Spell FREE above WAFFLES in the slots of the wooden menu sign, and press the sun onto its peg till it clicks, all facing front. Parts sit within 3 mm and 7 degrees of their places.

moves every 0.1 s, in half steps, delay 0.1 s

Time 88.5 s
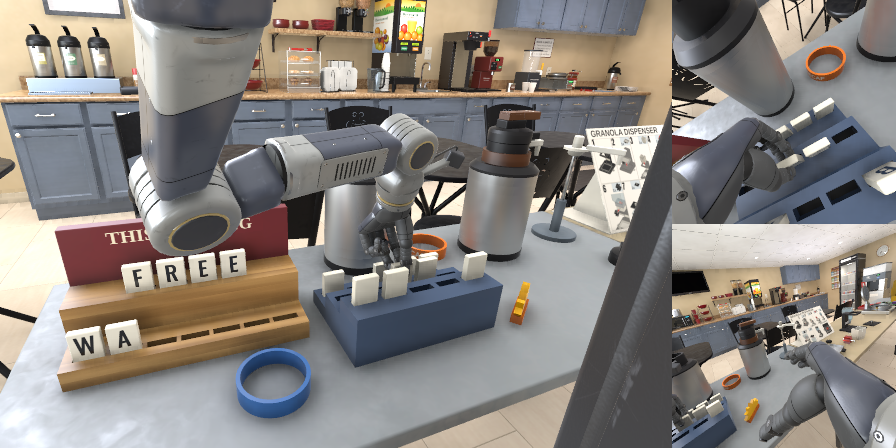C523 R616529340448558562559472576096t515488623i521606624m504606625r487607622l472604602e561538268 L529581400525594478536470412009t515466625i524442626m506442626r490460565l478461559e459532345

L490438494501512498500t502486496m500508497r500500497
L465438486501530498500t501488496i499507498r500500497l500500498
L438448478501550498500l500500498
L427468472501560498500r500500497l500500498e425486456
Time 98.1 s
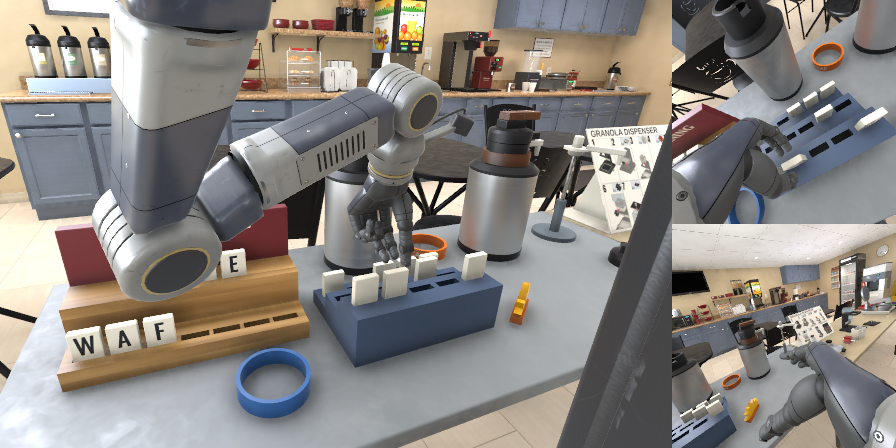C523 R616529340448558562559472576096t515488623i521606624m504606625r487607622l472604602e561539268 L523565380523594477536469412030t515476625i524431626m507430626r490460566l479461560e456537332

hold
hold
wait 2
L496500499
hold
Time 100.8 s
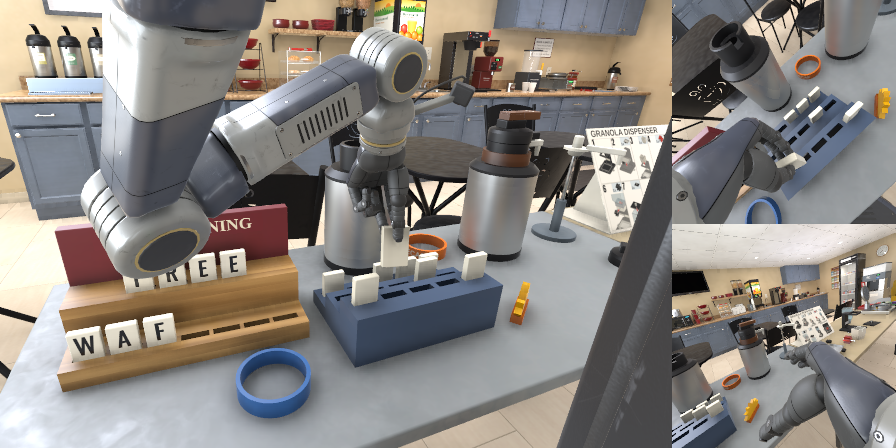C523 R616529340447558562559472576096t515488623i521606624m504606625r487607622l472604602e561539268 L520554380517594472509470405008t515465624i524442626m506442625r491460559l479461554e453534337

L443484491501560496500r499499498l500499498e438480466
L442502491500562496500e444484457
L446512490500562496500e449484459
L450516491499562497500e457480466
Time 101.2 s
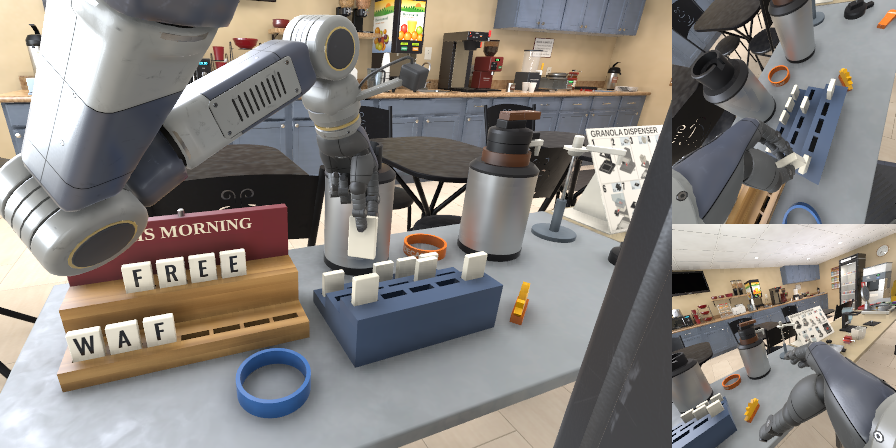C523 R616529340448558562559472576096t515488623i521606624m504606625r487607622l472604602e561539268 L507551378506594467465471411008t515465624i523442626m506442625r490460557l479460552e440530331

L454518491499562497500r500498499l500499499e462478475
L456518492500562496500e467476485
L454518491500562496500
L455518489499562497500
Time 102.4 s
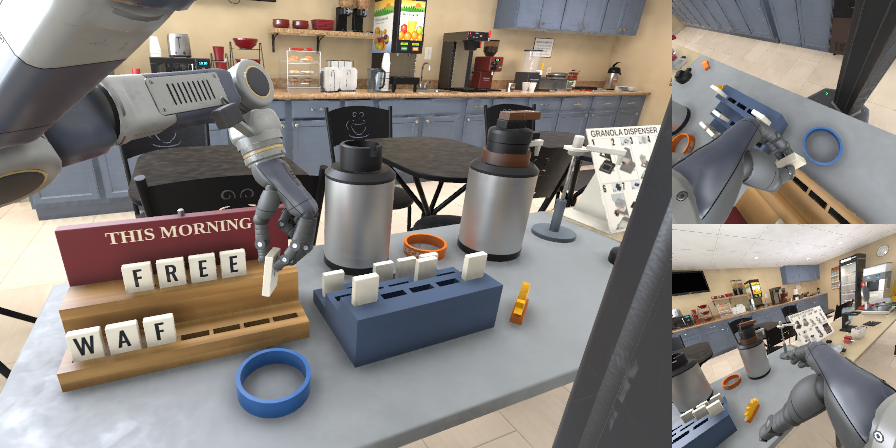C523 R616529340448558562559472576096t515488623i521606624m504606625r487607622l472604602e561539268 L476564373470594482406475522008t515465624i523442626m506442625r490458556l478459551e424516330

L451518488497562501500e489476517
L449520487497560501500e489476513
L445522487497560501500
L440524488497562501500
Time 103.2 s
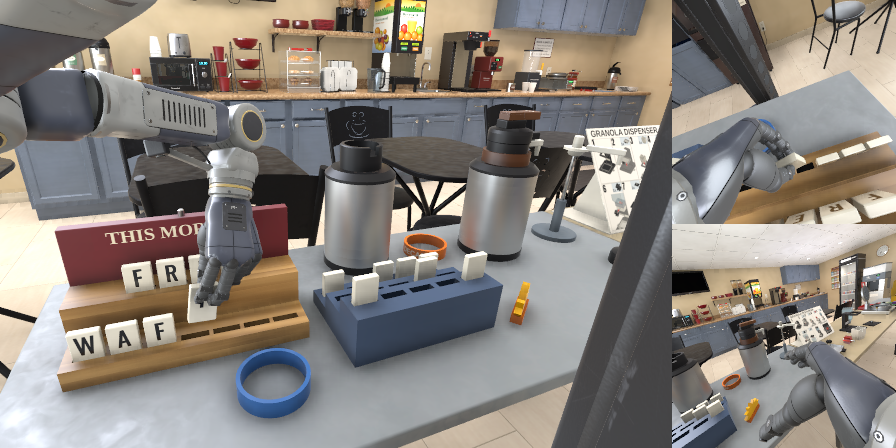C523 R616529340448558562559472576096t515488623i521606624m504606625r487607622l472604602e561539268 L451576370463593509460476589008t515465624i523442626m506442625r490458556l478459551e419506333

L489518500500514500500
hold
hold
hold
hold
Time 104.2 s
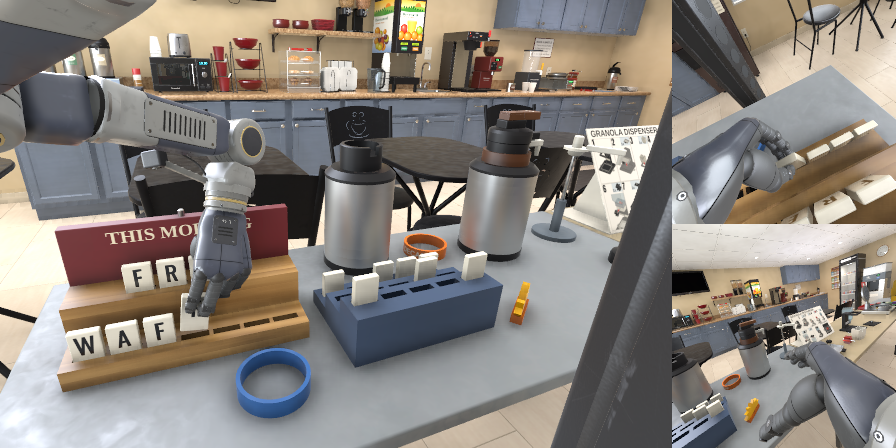C523 R616529340448558562559472576096t515488623i521606624m504606625r487607622l472604602e561539268 L449580370464593512469476592008t515465624i523442626m506442625r490458556l478459551e419505334

hold
L501502498
L501506496497500503500
L501510496
L503508497
L503506499
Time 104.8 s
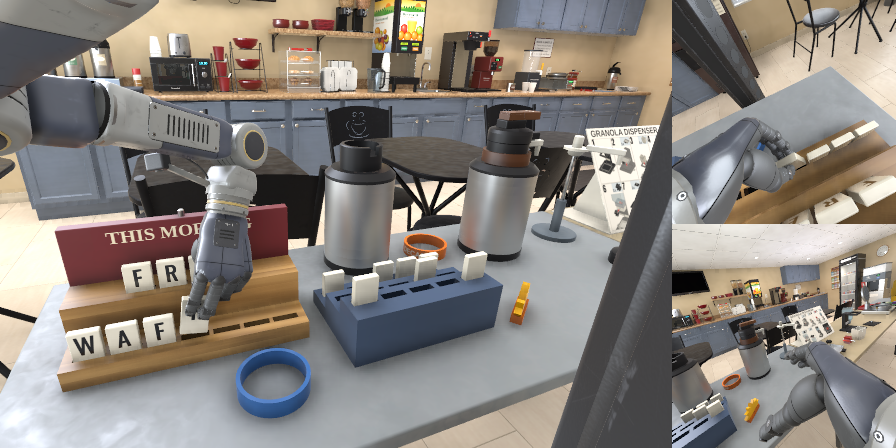C523 R616529340448558562559472576096t515488623i521606624m504606625r487607622l472604602e561539268 L449581370463592510469477592008t515465624i523442626m506442625r490458556l478459551e419506335

L503504499
L503504499
L504502500
L503502499501500498500
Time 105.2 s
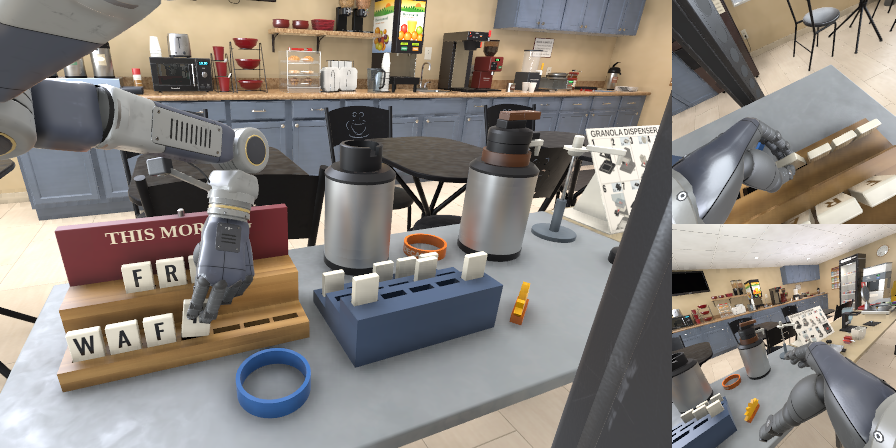C523 R616529340448558562559472576096t515488623i521606624m504606625r487607622l472604602e561539268 L449583370463592510469477592008t515465624i523442626m506442625r490458556l478459551e420507335

L499504497502500494500
L493506495505500487500
L490506494507502481500
L488508493505502481500
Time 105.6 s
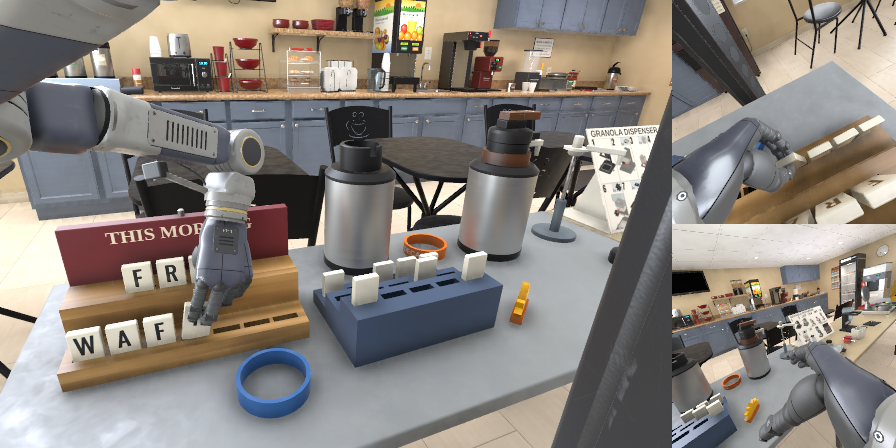C523 R616529340448558562559472576096t515488623i521606624m504606625r487607622l472604602e561539268 L449584370468594512468477592008t515465624i523442626m506442625r490458556l478459551e419507332

L491508496502502484500
L494508500498500489500
L497508501496500494500
L500506500496500499500
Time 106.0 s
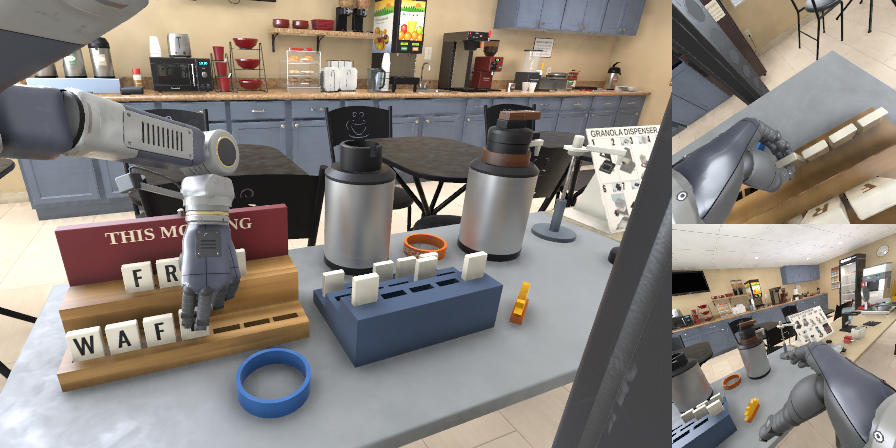C523 R616529340448558562559472576096t515488623i521606624m504606625r487607622l472604602e561539268 L447586370479597514466480592008t515465624i523442626m506442625r490458556l478459551e418507327

L500502500
hold
Lt501491497i499508497m500505498r500499500l500499500
hold
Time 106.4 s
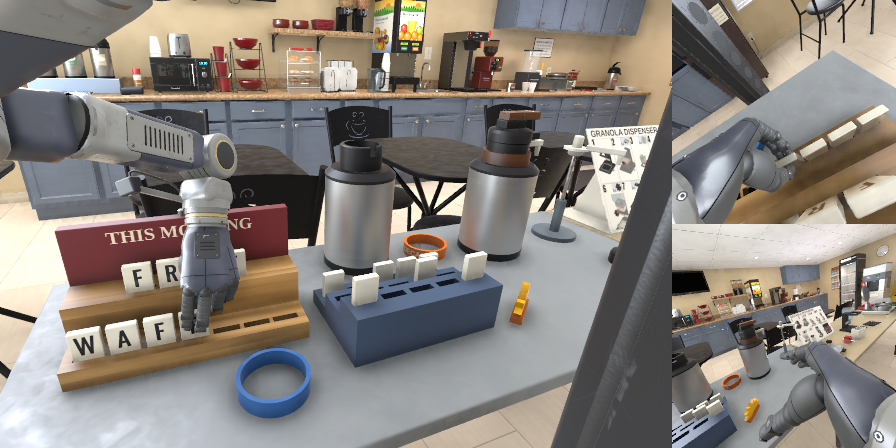C523 R616529340448558562559472576096t515488623i521606624m504606625r487607622l472604602e561539268 L447587370480597512466482592008t515465624i523442626m506442625r490458556l478459551e418508328

Lt500495499i499504499m500502499
L501500498t500499500i500499500m499500500r500501500l500501500
L501500496507500503500t500501500i500498500m500498500
L502500494521500508500t500502500i500497500m500497500e488492474
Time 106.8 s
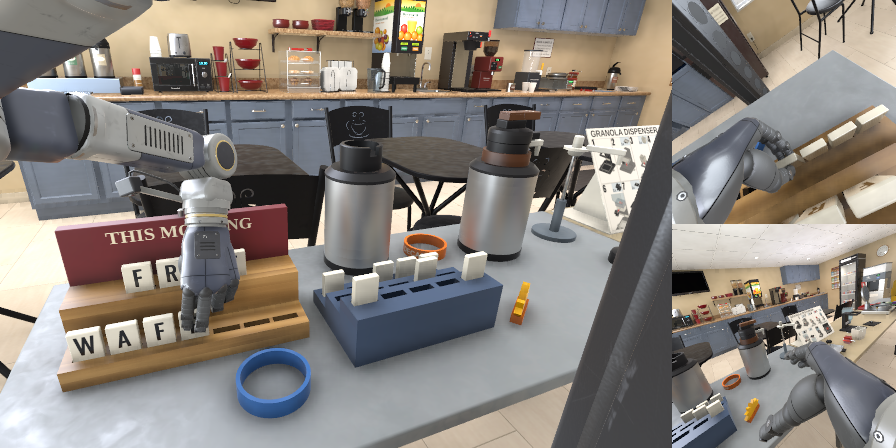C523 R616529340448558562559472576096t515488623i521606624m504606625r487607622l472604602e561539268 L447587370480597512466482592009t515466624i524442626m506442625r490457556l478458551e418508328

L503490493522500509500t500503500i500496500m500496500
L502474494t500508500i500491500m500492500r500501502l501500501
L503454499502496501500i500491500m500492500r500501506l501502505
L504432501500490500500l501501504
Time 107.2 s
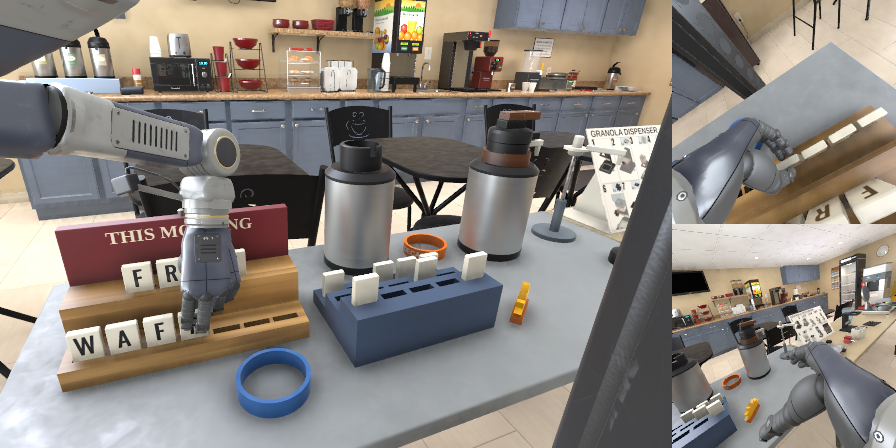C523 R616529340448558562559472576096t515488623i521606624m504606625r487607622l472604602e561538268 L447585370476594524467469589018t515470624i524437626m506437625r490459556l478459551e416506323

L517420506500480500500
L538418519500466500500r500500502l500500502
L561430532500456500500r500500502
L579448541500448500500e522510555
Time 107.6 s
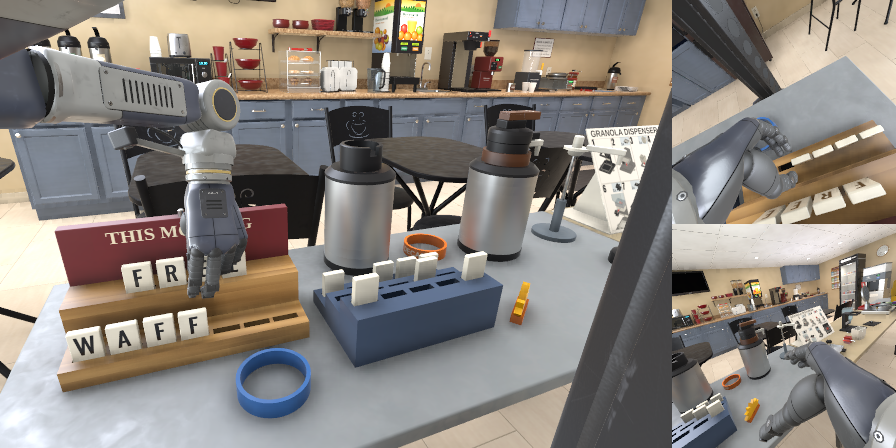C523 R616529340448558562559472576096t515488623i521606624m504606625r487607622l472604602e561538268 L451568372472594520454469583029t515475624i524431626m506431625r490459562l478460555e414503325

L585466545500444500500r500500502l500500502e528514560
L587478546501442498500r500500502e533520553
L584486543503440499500r500500502e534520545
L579488541502440501500l501500502e534516541
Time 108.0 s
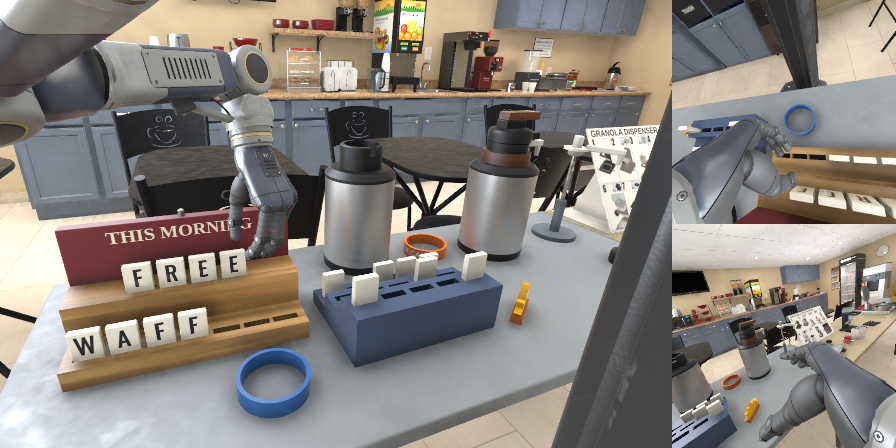C523 R616529340448558562559472576096t515488623i521606624m504606625r487607622l472604602e561539268 L468560382467594507424469557029t515475624i524431626m506431625r490459564l478461558e420506337

L575488539502440501500e533516536
L572490540503440499500e530514533
L571490538503440499500e529510530
L567490536502440501500
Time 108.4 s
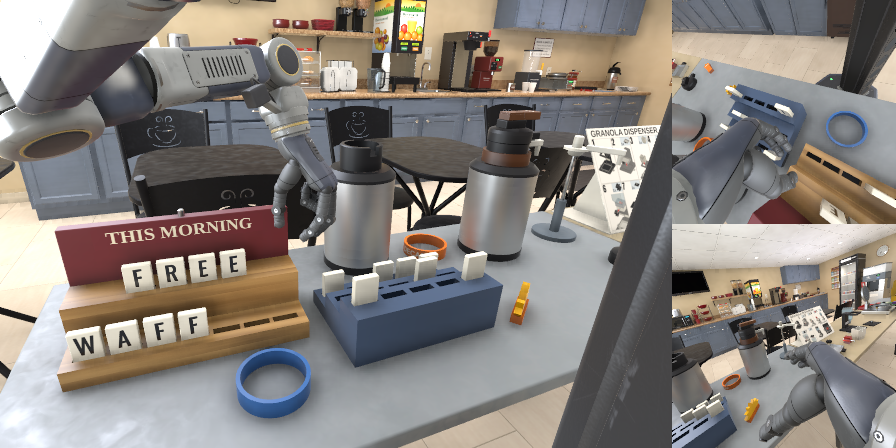C523 R616529340448558562559472576096t515488623i521606624m504606625r487607622l472604602e561539268 L485558390467594492407469518029t515476624i524431626m506431625r490459566l479461559e428509346

L567490536502440501500
L567488536503440499500
L566488536503440499500
L564490535502440501500e531498531
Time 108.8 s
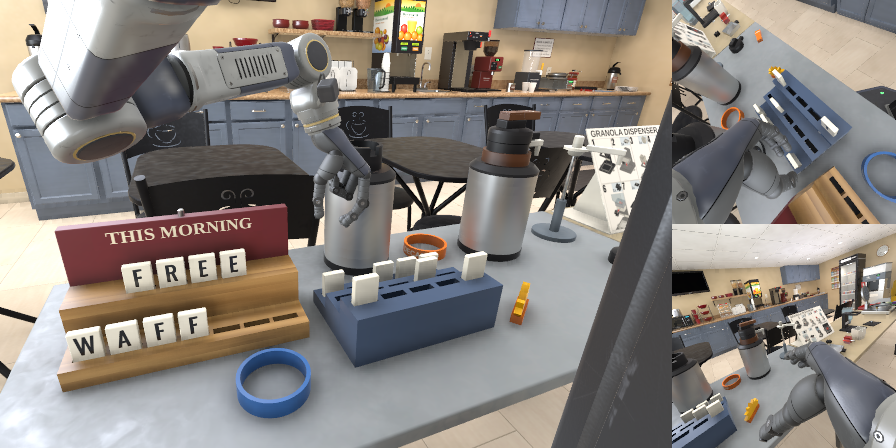C523 R616529340448558562559472576096t515488623i521606624m504606625r487607622l472604602e561538268 L500555399474594479408469474029t515476624i524431626m506431625r490459566l479461560e435511353

L564490535502440501500
L566488536502440501500
L567488536502440501500
L568488535502440501500
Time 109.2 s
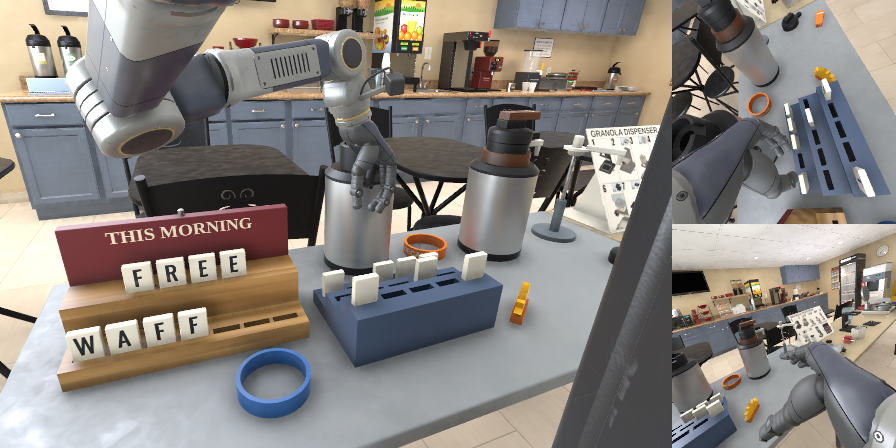C523 R616529340448558562559472576096t515488623i521606624m504606625r487607622l472604602e561539268 L515553407485594470429469437029t515476624i524431626m506431625r490459566l479461560e443510360

L568488535502440501500
L569488537502440501500e562482541
L571498538502440501500e569482537
L573512539502440501500e578488530
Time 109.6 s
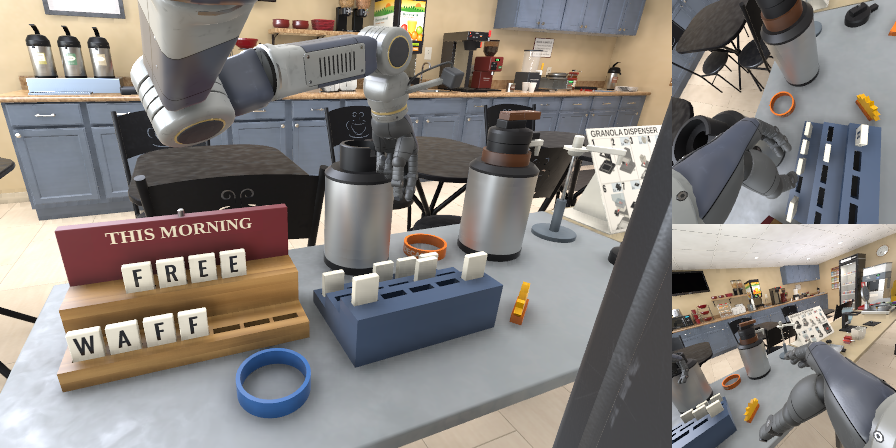C523 R616529340448558562559472576096t515488623i521606624m504606625r487607622l472604602e561539268 L531551415499594467465468412029t515476624i524431626m506431625r490459566l479461560e456508369

L565540531500440500500e577502517
L547568522503442499500e565516503
L527588513503446499500e550526491
L509596504500452500500
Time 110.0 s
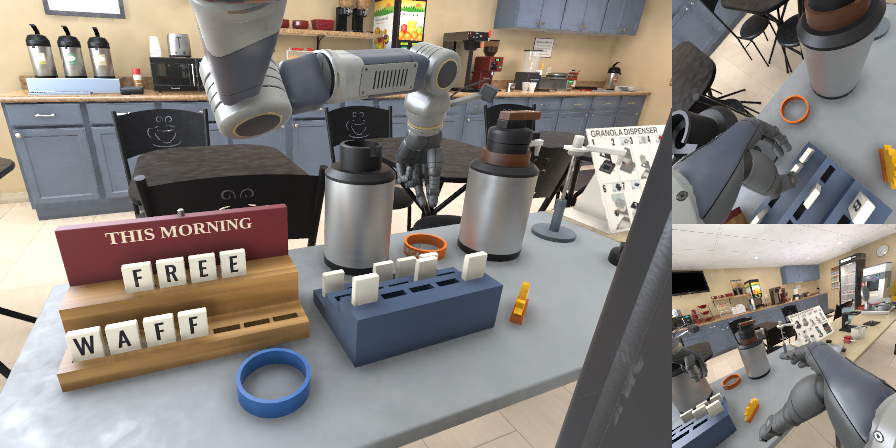C523 R616530340448558562559472576096t515488623i521606624m504606625r487607622l472604602e561539268 L545560423513594470507469405029t515476624i524431626m506431625r490459566l479461560e472508373

L501586498500462500500
L499564497502474501500
L499538497502486501500
L499516497
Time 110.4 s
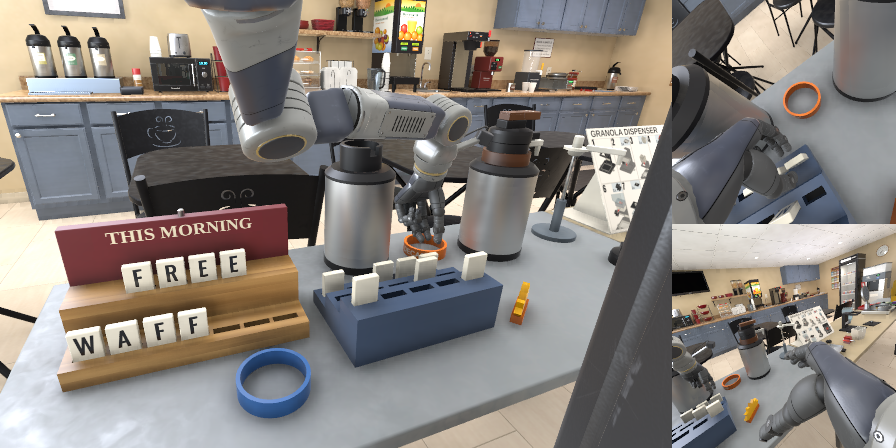C523 R616529340448558562559472576096t515488623i521606624m504606625r487607622l472604602e561539268 L547578424521594474534469411029t515476624i524431626m506431625r490459566l479461560e479514369

hold
hold
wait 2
L496498499
hold
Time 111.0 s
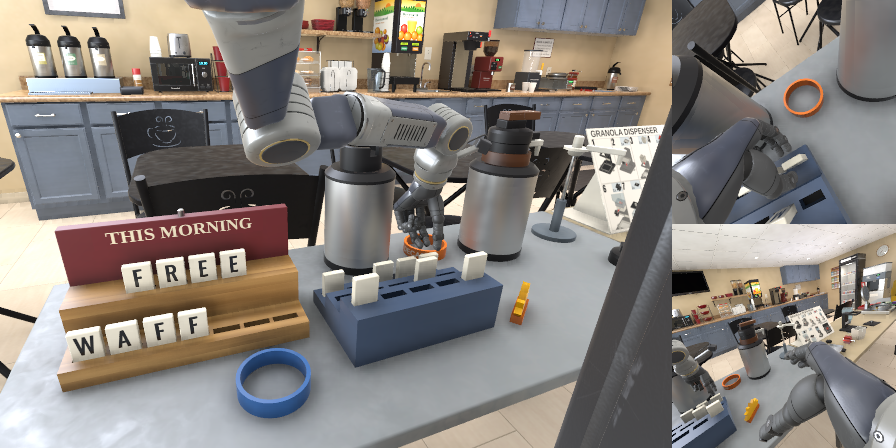C523 R616529340448558562559472576096t515488623i521606624m504606625r487607622l472604602e561539268 L547580424521595475536469412029t515476624i524431626m506431625r490459566l479461560e480515369

L498498499
hold
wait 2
L499516497t500495500i500506500m500505500
L499534497
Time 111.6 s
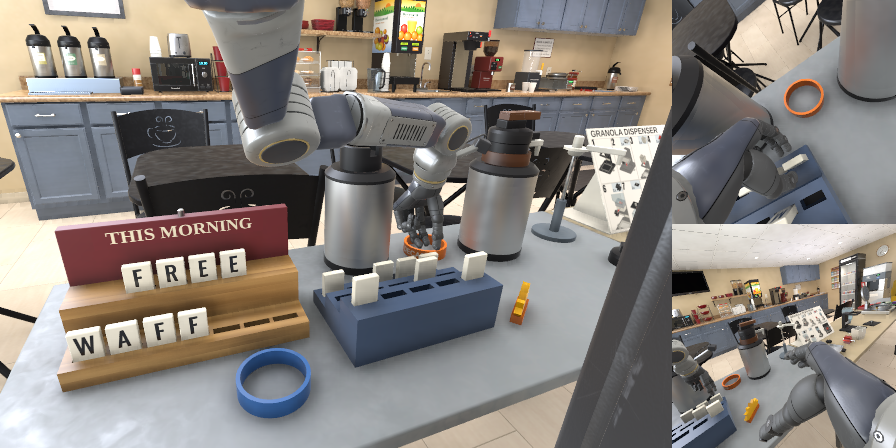C523 R616529340448558562559472576096t515488623i521606624m504606625r487607622l472604602e561539268 L547580424521595475535469412029t515475624i524431626m506431625r490459566l479461560e480515369

L501538498t500495500i500506500m500505500
L501530498501498498500t500495500i500507500m500505500
L499520497t500496500i500506500m500505500
L498510499t500496500i500507499m500505500
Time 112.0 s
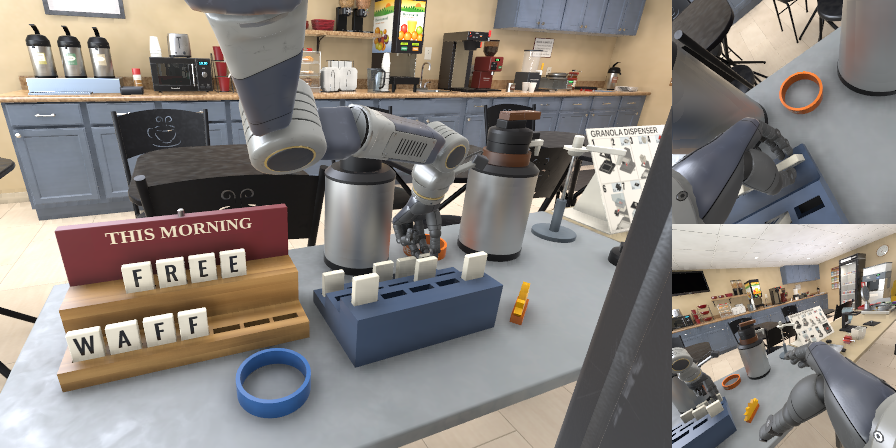C523 R616529340448558562559472576096t515488623i521606624m504606625r487607622l472604602e561539268 L547588424522594475536469412015t515469624i524439626m506438625r490459566l479461560e482517367

L499504497t500496500i500507499m500505500
L499500497t500500499i500501500m500505500
Lt500498499i500501499m500501499
L499498497t501492498i499502499m500501499l500500499
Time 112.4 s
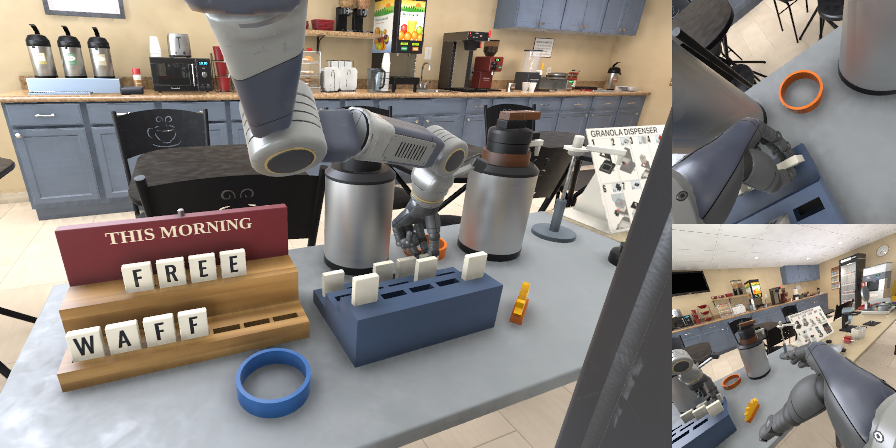C523 R616529340448558562559472576096t515488623i521606624m504606625r487607622l472604602e561539268 L547589424522594476536469412011t515469625i524443626m506442626r490459566l479461560e482517367

L499488497t501487497i499505498m500502498r500500497l500500497
L498474499t501487496i499506498m499504498e492488510
L498456499500502500500t501489497i498507498m499505498
L499438497500508500500i498508498m499506498r500500497l501499498
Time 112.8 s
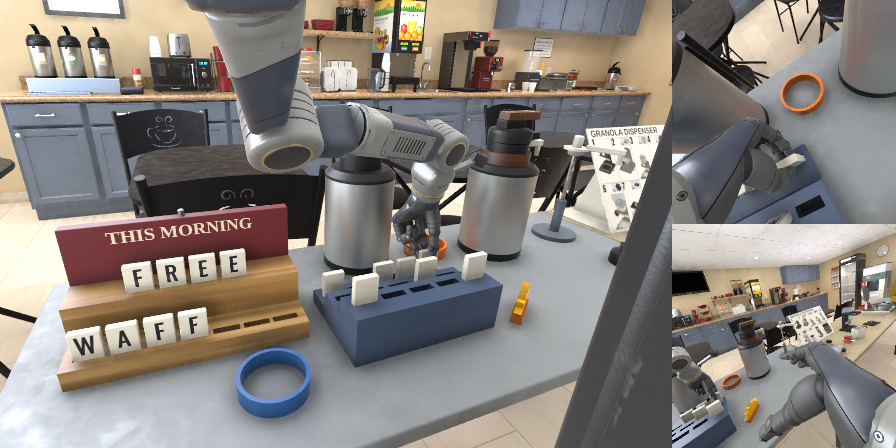C523 R616529340447558562559472576096t515488623i521606624m504606625r487607622l472604602e561539268 L547585424522594476536469412008t515466624i524442626m506441625r490459563l479460557e481516368

L501418498500524500500l501499498
L500402500501540498500r500500497l501499498
L494400498501550496500i499507497r500500497l500500498e461466519
L486406491501556496500e455466517
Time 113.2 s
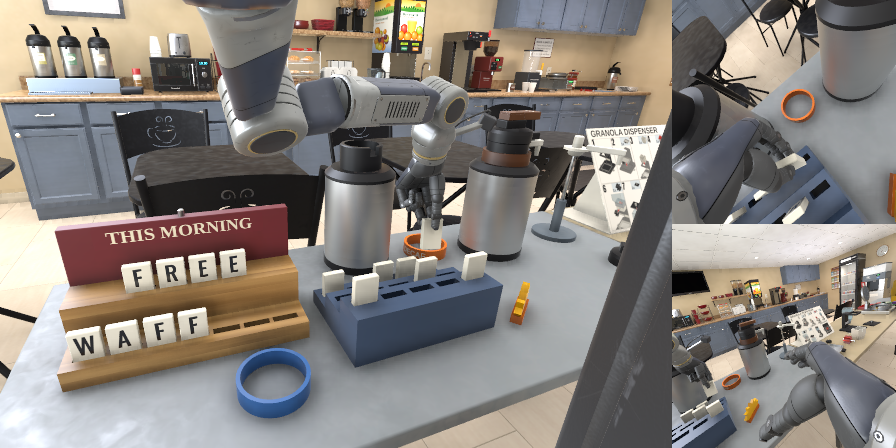C523 R616529340447558562559472576096t515488623i521606624m504606625r487607622l472604602e561539268 L547567424517595472516469406008t515466624i524443626m506442625r490459560l479459555e476512370

L467428479501560498500r500499497l500500498e444482502
L448454467499560497500e432498487
L440480462500560496500e430508475
L438498461500560496500r499499499l500499499e435514469
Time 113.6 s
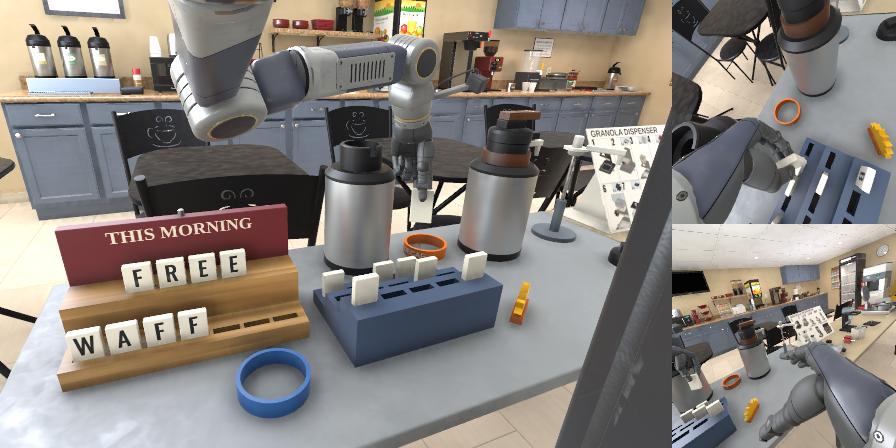C523 R616529340447558562559472576096t515488623i521606624m504606625r487607622l472604602e561539268 L538553419505595468473470408008t515466624i524443625m506442625r491459557l479459552e463508371

L440510462499560497500e444514468
L441514463497560497500e452512469
L443516465497560497500t501490497m500505497r500499499l500499499e458508471
L445516466499560497500e463506473
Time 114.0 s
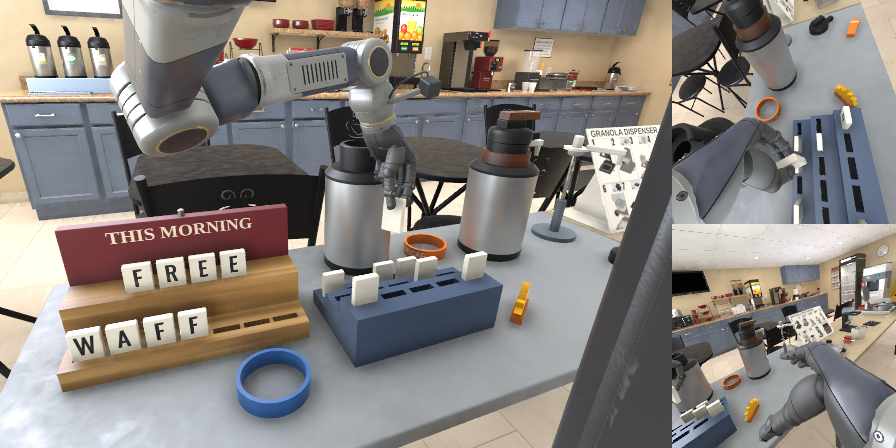C523 R616529340448558562559472576096t515488623i521606624m504606625r487607622l472604602e561539268 L524555411493594468434471430008t515466624i524443625m506442625r490458557l478458552e450511364

L445516464499560497500e470504478
L445516464497560497500
L445516464496560499500
L445516464498560499500
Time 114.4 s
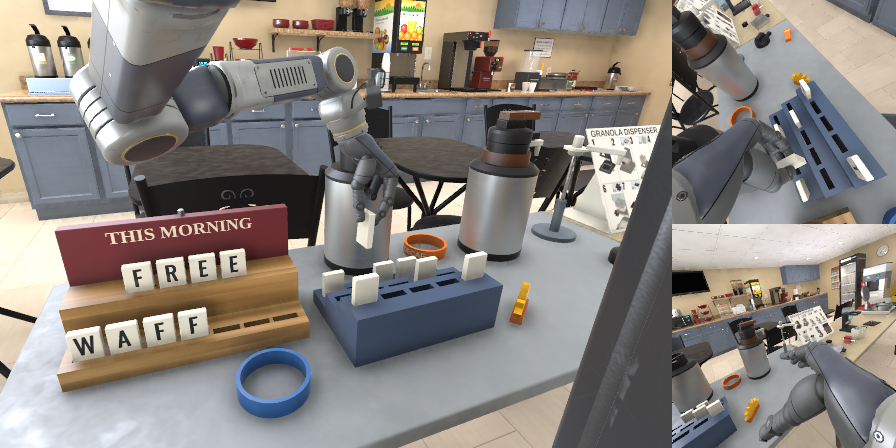C523 R616529340448558562559472576096t515488623i521606624m504606625r487607622l472604602e561539268 L512559403482594472410473466008t515466624i524443625m506442625r490457556l478458551e443512358

L445516464496560499500
L445516464496560499500e482492491
L443516463496560499500e479490492
L441516463496558499500e482492491
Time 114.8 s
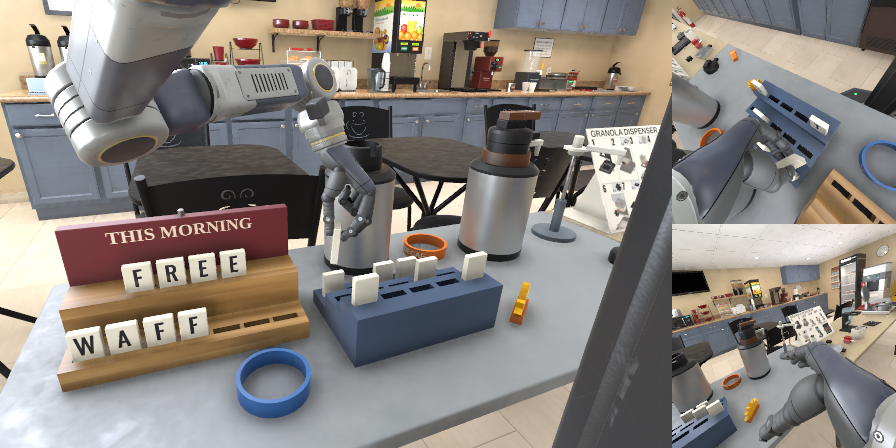C523 R616529340448558562559472576096t515488623i521606624m504606625r487607622l472604602e561538268 L499563396472594481404473510008t515466624i524443625m506442625r490457556l478458551e439512355

L440516462496558500500e483492489
L440516460497560501500e481492488
L437518459497560501500e478492485
L433520457496560500500e474492479
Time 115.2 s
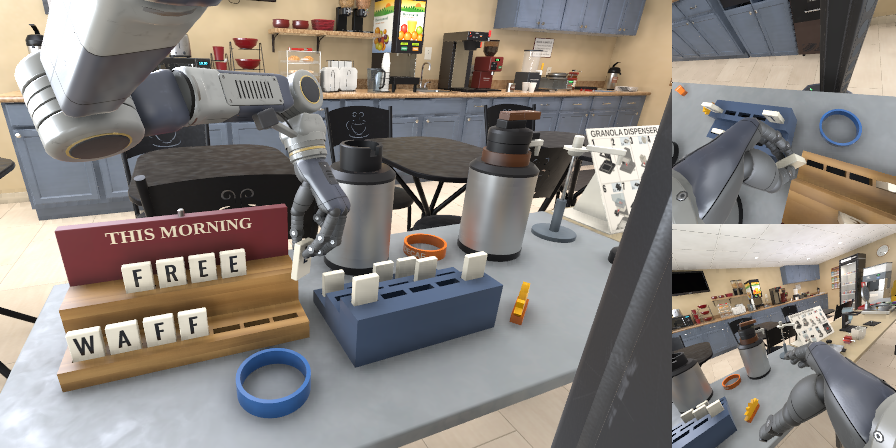C523 R616529340448558562559472576096t515488623i521606624m504606625r487607622l472604602e561539268 L486567388466594494418474552008t515466624i524443625m506442625r490457556l478458551e434510352

L428520453496560500500e471490474
L424522452497558503500e467488468
L424528454497552503500e466486466
L428534460497546501500
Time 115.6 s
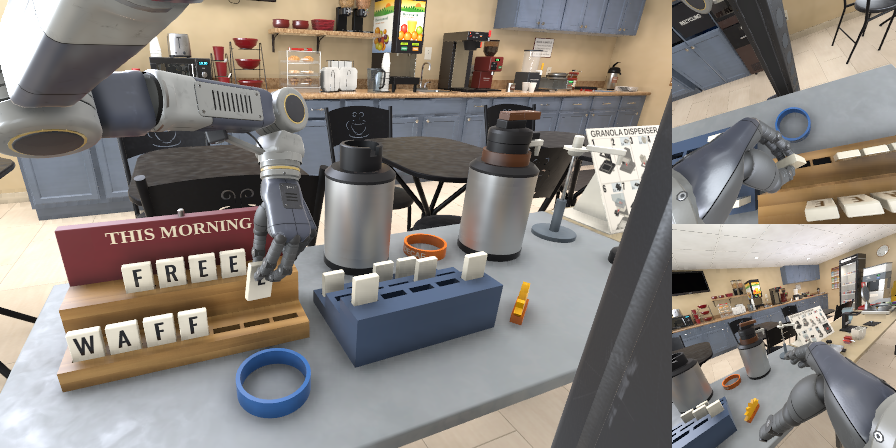C523 R616529340448558562559472576096t515488623i521606624m504606625r487607622l472604602e561539268 L469572378465593507449475582008t515466624i524443625m506442625r490457556l478458551e427508346

L450534474499534502500
L474530490499520502500
L490518498499510502500
hold
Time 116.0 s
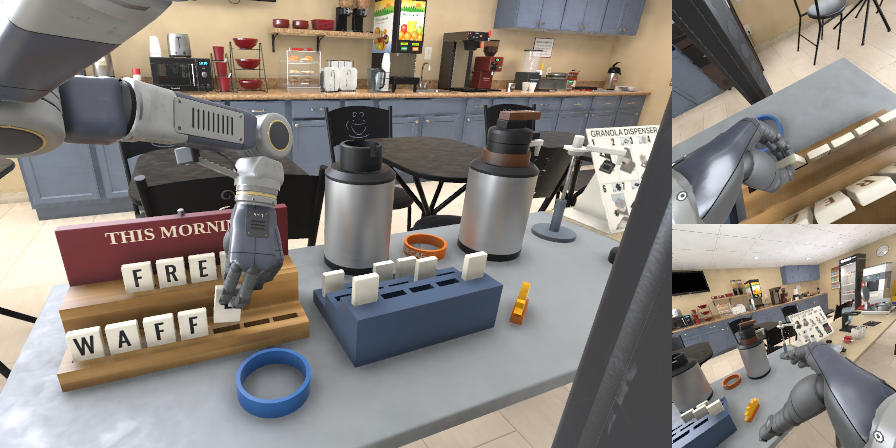C523 R616529340448558562559472576096t515488623i521606624m504606625r487607622l472604602e561539268 L460580374467593514469476592008t515466624i524443625m506442625r490457556l478458551e423507340

L501500498500500500500
hold
L501498496500498500500
L501504496501494503500
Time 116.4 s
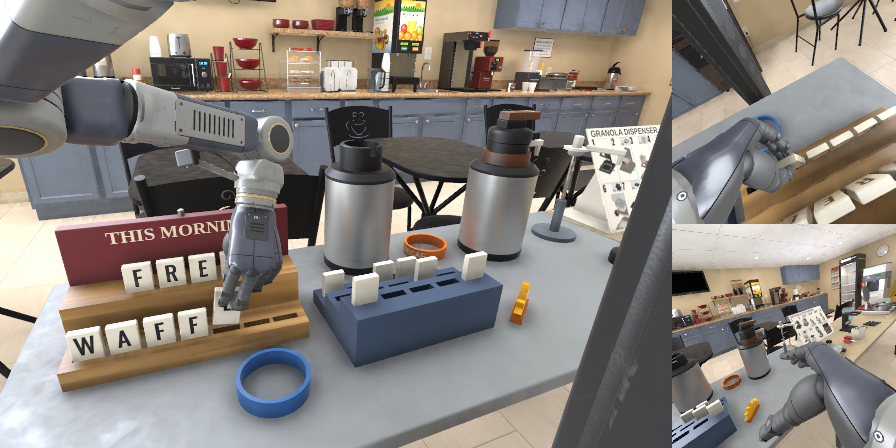C523 R616529340448558562559472576096t515488623i521606624m504606625r487607622l472604602e561539268 L459580374466593514470476592008t515466624i524443625m506442625r490457556l478458551e423507340

L504510495502490505500
L504510495
L501508496
L501506498
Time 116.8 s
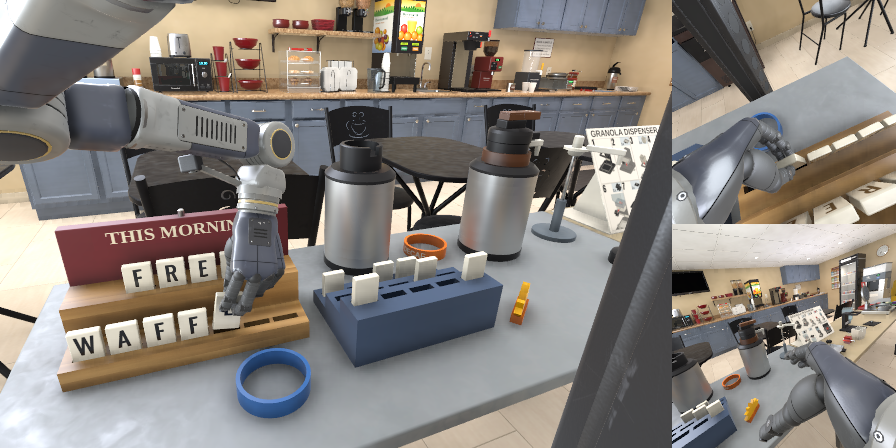C523 R616529340448558562559472576096t515488623i521606624m504606625r487607622l472604602e561539268 L460582374464592513466474590008t515466624i524443625m506442625r490457556l478458551e424508340

L503504499
L504502500
L504502500
L503502499503500497500
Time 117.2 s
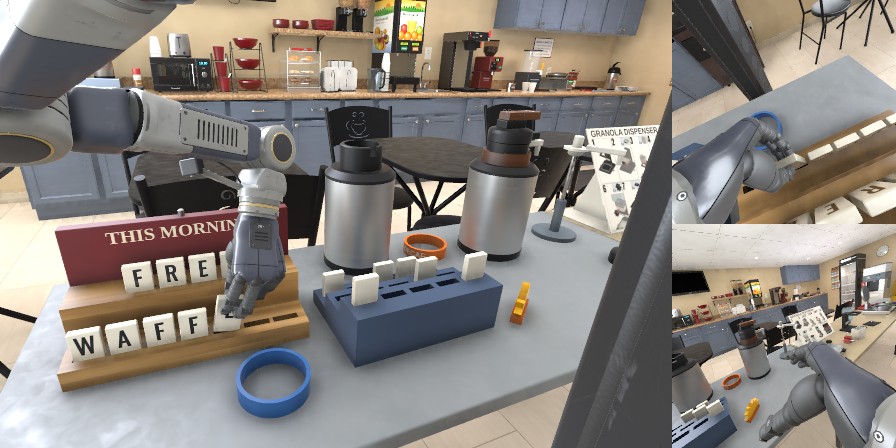C523 R616529340448558562559472576096t515488623i521606624m504606625r487607622l472604602e561539268 L460583374464592513466474590008t515466624i524443625m506442625r490457556l478458551e424509340

L497504497504500491500
L491506495504500484500
L487506495505500481500
L487508495505502482500
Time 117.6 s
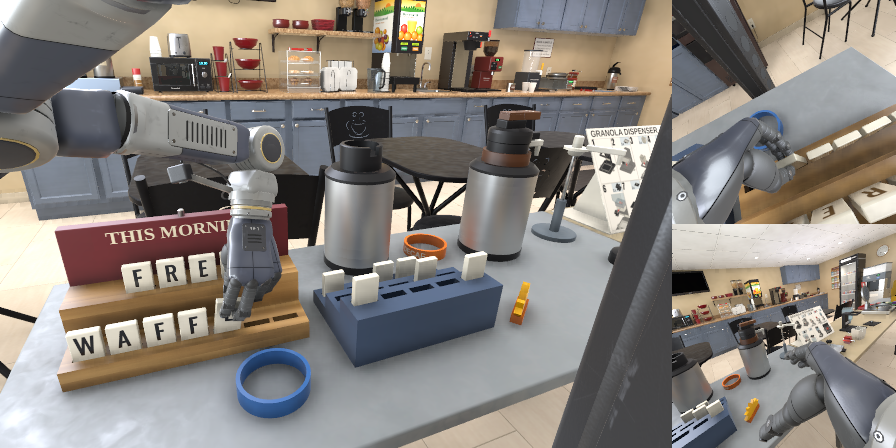C523 R616529340448558562559472576096t515488623i521606624m504606625r487607622l472604602e561539268 L459585374472595515464475590008t515466624i524443625m506442625r490457556l478458551e422509337

L491510496501502485500
L496510500497500490500
L499506502495500496500
L500502500
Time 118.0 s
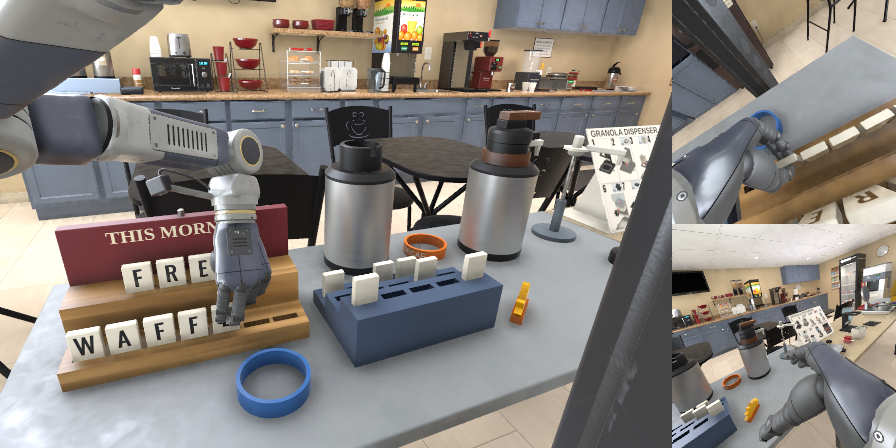C523 R616529340448558562559472576096t515488623i521606624m504606625r487607622l472604602e561539268 L458587374481597515462478590008t515466624i524444625m506442625r490457556l478458551e421510332

hold
hold
L501500498t500492498i499506498m500503499
L501502498502500501500t500497499i500502499m500501499
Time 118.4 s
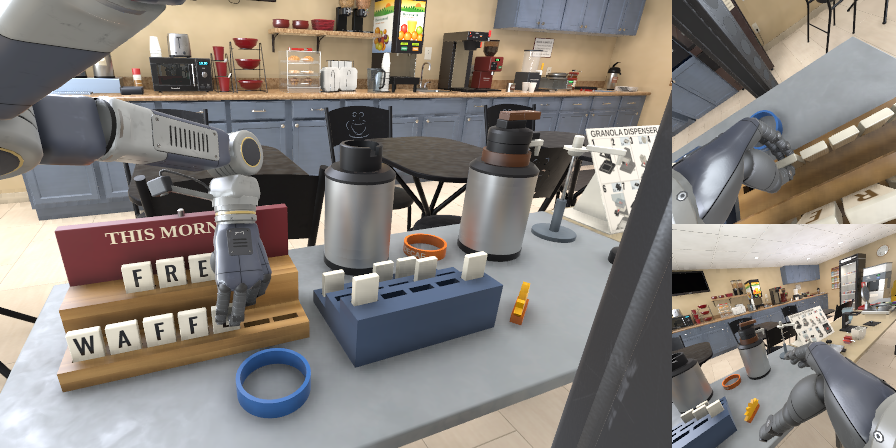C523 R616529340448558562559472576096t515488623i521606624m504606625r487607622l472604602e561539268 L458587374481597515462479590008t515466624i524443625m506442625r490457556l478458551e421510332

L501502496513500505500t500501500i500499500m500499500
L503496493524500509500t500502500i500497500m500498500
L503482493519500507500t500503500i500496500m500496500
L501466496507498503500t500504500i500495500m500495500
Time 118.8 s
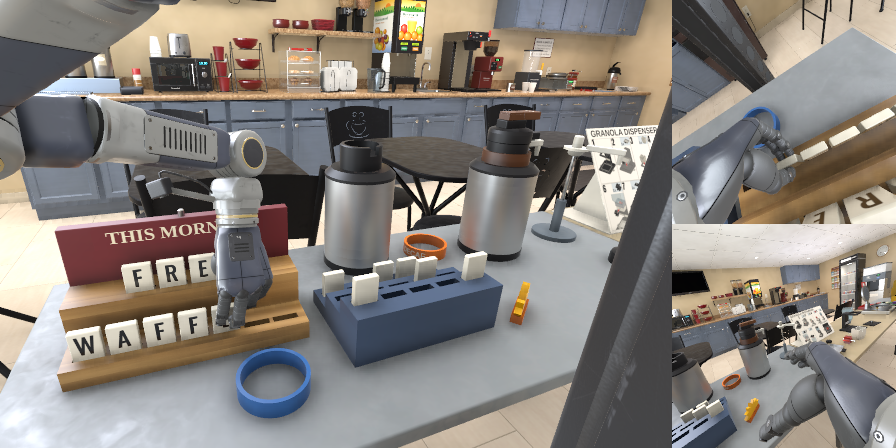C523 R616529340448558562559472576096t515488623i521606624m504606625r487607622l472604602e561539268 L458587373477594525464468587012t514468624i524442625m506440625r490457556l478458551e420510329

L504444500500492500500t500508500i500490500m500491500r500500503l501502502e487478501
L513426501499482497500t501506500r500501504l500501503
L540430502501466498500r500502507l500501504
L568446500501450498500r500501504l500501503
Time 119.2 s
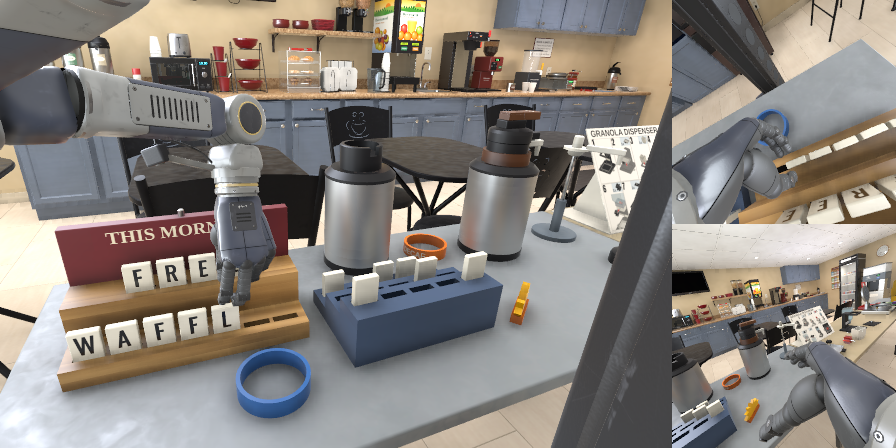C523 R616529340448558562559472576096t515488623i521606624m504606625r487607622l472604602e561539268 L460574374475594524454467583028t515475624i524432625m506432625r490458559l478459553e417506328

L581466501500442496500r500499504l501503504
L580484503501440496500r500500502l501502503
L577494506501440496500r500500502l500501504
L571498510502440494500l500500502e528532506
